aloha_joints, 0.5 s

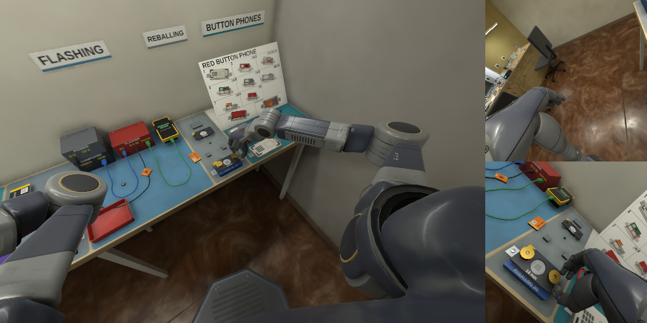R joints 49 77 -99 89 62 -47 25, 562 -166 45, -1 0 -100, 91 41 -1, 28, tips 15 26 124, 24 69 125, 6 69 126, -10 40 66, -22 39 60. L joints 9 74 48 129 -106 -96 3, 114 465 252, 2 1 -100, 77 -64 1, 96, tips 15 12 123, 21 -106 124, 4 -106 125, -13 -107 122, -28 -104 102. Torso joints 557. Base. Head -19 52. Camera 105 -24 591, 59 -20 -78, -32 -95 0
[0.155, 1.294, 0.842, 2.246, -1.843, -1.671, 0.060, 1.00, 0.015, 0.012, 0.123, 0.021, -0.106, 0.124, 0.004, -0.106, 0.125, -0.013, -0.107, 0.122, -0.028, -0.104, 0.102, 0.848, 1.348, -1.721, 1.561, 1.087, -0.822, 0.443, 0.29, 0.015, 0.026, 0.124, 0.024, 0.069, 0.125, 0.006, 0.069, 0.126, -0.010, 0.040, 0.066, -0.022, 0.039, 0.060, 0.557, 0.000, 0.000, 0.000, -0.329, 0.900]

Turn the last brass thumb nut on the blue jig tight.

[0.156, 1.295, 0.840, 2.246, -1.845, -1.671, 0.058, 1.00, 0.015, 0.012, 0.123, 0.021, -0.106, 0.124, 0.004, -0.106, 0.125, -0.013, -0.107, 0.122, -0.028, -0.104, 0.102, 0.765, 1.334, -1.724, 1.633, 0.959, -0.883, 0.632, 0.28, 0.016, 0.026, 0.124, 0.024, 0.068, 0.125, 0.007, 0.068, 0.125, -0.010, 0.040, 0.066, -0.022, 0.039, 0.060, 0.556, 0.000, 0.000, -0.001, -0.327, 0.901]
